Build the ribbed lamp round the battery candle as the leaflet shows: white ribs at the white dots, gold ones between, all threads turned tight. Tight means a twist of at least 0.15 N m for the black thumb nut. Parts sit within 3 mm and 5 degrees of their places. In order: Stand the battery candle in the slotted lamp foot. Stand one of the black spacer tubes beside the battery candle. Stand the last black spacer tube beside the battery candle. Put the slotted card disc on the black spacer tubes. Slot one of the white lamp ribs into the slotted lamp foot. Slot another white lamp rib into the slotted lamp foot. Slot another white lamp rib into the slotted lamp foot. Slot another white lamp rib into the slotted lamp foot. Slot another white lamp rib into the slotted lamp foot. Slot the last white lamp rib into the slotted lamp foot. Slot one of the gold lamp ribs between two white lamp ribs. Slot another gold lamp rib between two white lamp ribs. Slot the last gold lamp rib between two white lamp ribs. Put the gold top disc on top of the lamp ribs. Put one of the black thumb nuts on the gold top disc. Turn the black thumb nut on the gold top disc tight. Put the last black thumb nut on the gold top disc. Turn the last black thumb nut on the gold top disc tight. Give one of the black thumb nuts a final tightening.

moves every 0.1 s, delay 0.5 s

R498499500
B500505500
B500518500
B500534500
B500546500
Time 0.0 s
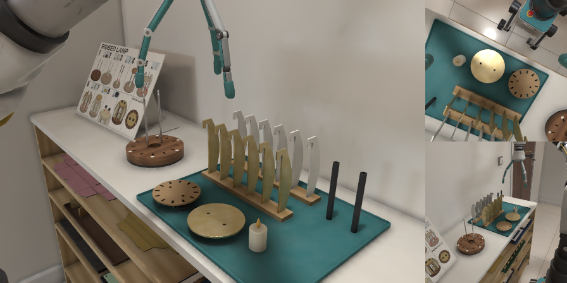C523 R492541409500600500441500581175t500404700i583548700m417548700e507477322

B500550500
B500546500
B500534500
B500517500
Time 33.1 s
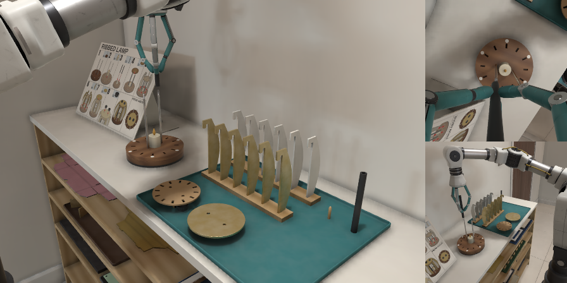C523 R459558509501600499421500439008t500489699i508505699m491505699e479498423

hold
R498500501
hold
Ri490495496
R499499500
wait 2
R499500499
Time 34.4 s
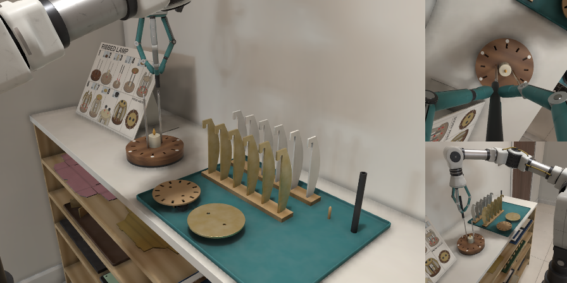C523 R460558509501600500421500439008t500489699i508504699m491505699e479498423

R499506500e501501499
R499506500
R498506500
hold
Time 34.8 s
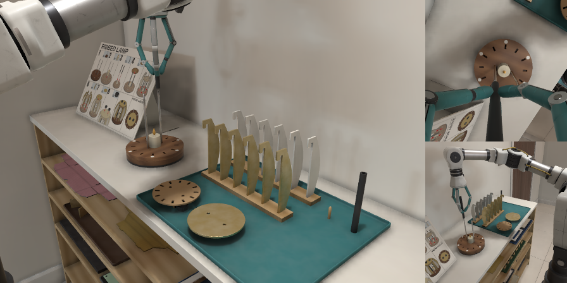C523 R460559508500600499421500439008t500489699i508504699m491505699e479499423

hold
hold
R498500500
hold
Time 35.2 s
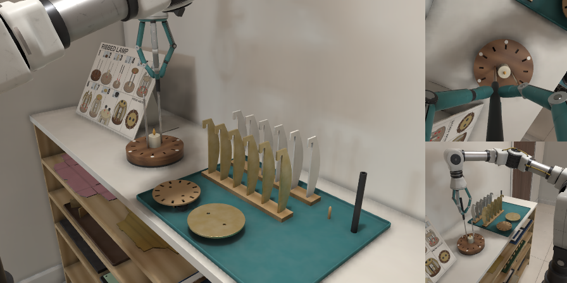C523 R460561508501600499421500439008t500489699i508504699m491505699e479499422

hold
R499509500t500510497i488494495m511493496
R499519500t500511496i487493494m512492495
R499531500m513492495
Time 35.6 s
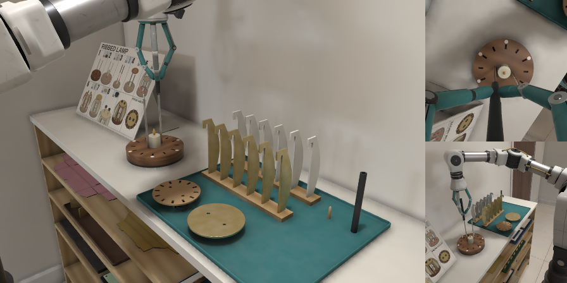C523 R459562508500600499421500439008t500489699i508504699m491505699e479499422

R499538500m514491494
R499540501
R498539500
R498540501
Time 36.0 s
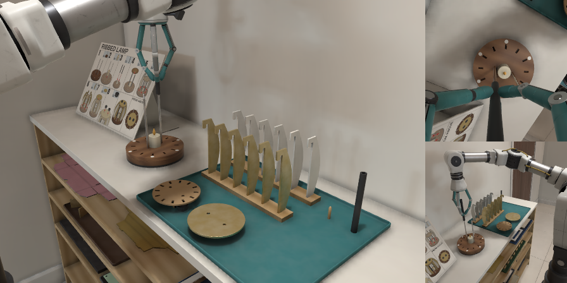C523 R459564508500600499421500439007t500489699i508505699m491505699e480501422

R498540500
R498540500
R498539500
R498533500
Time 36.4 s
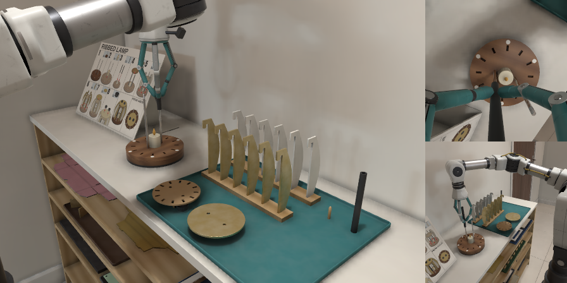C523 R460578508500600499421500439007t500490699i508504699m491505699e482507423

R499527501
R499519501
R498515500
hold
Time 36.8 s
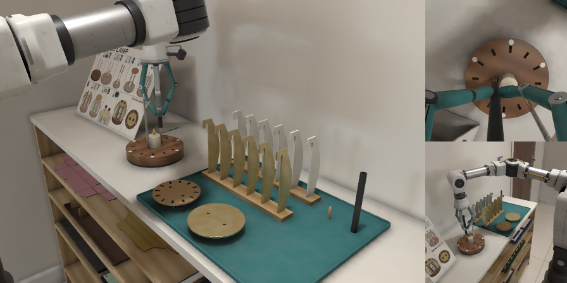C523 R460592508500600499421499439007t500490699i508504699m491505699e483514423

R499504500
R499500500
hold
hold
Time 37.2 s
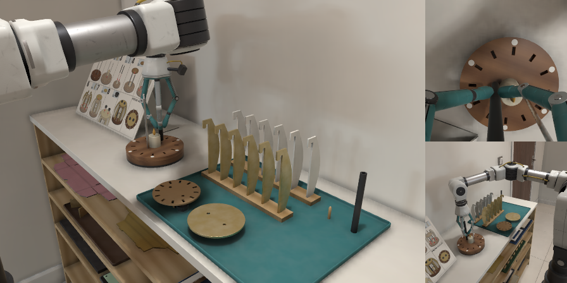C523 R459601508500600499421499439007t500490699i508504699m491505699e483519424

Rt500505498i493497497m507496497
Rt500499500i500500501m500500501
Ri501500500m499500500
Rt500499500i501500500m499501500
Rt500498500i502501499m498501499
Rt500497500m498501500
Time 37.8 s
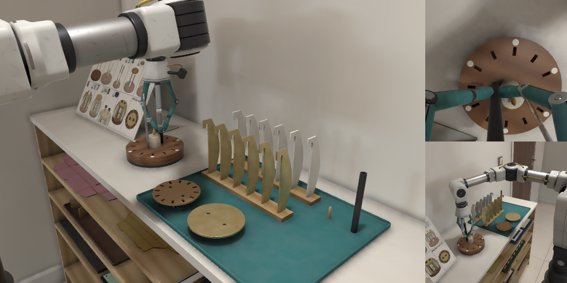C523 R460601508500600499421500439007t500490699i508504699m491505699e483519424

Rt500493500i507504500m493504500
Rm494504500
Rm496503500
Ri502502500
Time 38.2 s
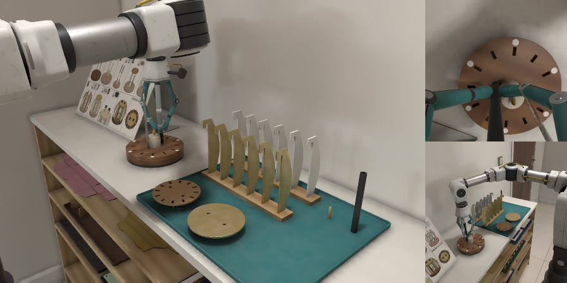C523 R460601508500600499421500439011t500487699i510505699m489506700e483519424

R498493500i501501500
R498482500
R499467500
R499455500
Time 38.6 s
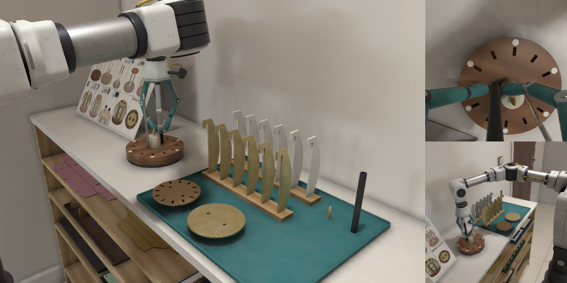C523 R460601508500600499421500439026t500480699i516509699m483510700e483519424

R498447500
R498444500
R498446500
R498452500
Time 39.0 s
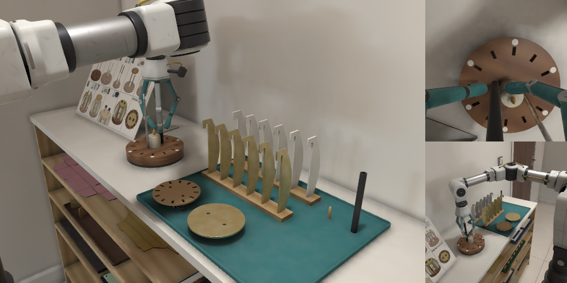C523 R460598508501600499421500439027t500480699i517510699m482510700e483517423

R501463497
R508475491500501500500
R519486481500503500500
R531492470500504500500
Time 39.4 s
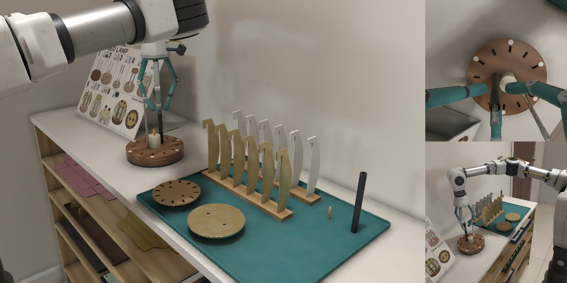C523 R460581508500600499421500439027t500480699i517510699m482510700e482508423

R542496461500506500500
R549498454500508500500
R553500451500509500500
R554501449500509500500
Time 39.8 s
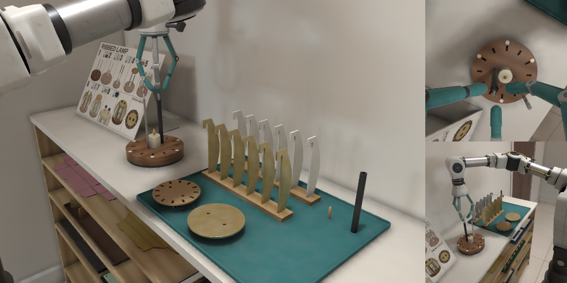C523 R461569507501600499421500439027t500480699i517510699m482510700e483503420

R554501449500510500500
R554501449500510500500e519501447
R554500449499511500500e515500448
R553500449499511499500e513504449
